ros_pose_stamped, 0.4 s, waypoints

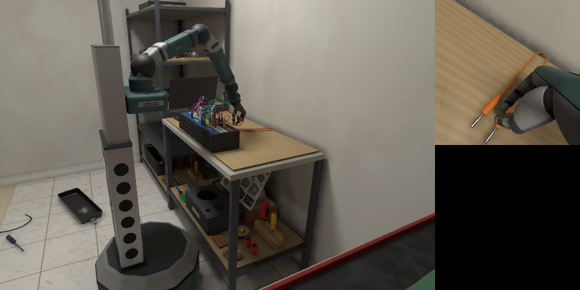R 628 165 848, -27 18 -95, 95 -9 -29, 0, tips 15 37 124, 16 57 125, 6 44 74. Base. Camera -204 -1337 1339, 40 85 -35, 91 -43 0
pose: {position: {x: 0.6280, y: 0.1655, z: 0.8481}, orientation: {x: -0.737, y: -0.655, z: 0.043, w: 0.158}}
gripper: {position: 0.0000}
thumb: {thumb_x: 0.0149, thumb_y: 0.0373, thumb_z: 0.1243}
index: {index_x: 0.0164, index_y: 0.0567, index_z: 0.1254}
middle: {middle_x: 0.0064, middle_y: 0.0436, middle_z: 0.0740}
base: {forward: 0.0000, left: 0.0000, turn_left: 0.000}

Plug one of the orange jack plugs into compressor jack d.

pose: {position: {x: 0.6279, y: 0.1678, z: 0.8144}, orientation: {x: -0.738, y: -0.655, z: 0.044, w: 0.158}}
gripper: {position: 0.0005}
thumb: {thumb_x: 0.0152, thumb_y: 0.0374, thumb_z: 0.1244}
index: {index_x: 0.0164, index_y: 0.0569, index_z: 0.1255}
middle: {middle_x: 0.0064, middle_y: 0.0436, middle_z: 0.0735}
base: {forward: -0.0001, left: 0.0000, turn_left: 0.000}
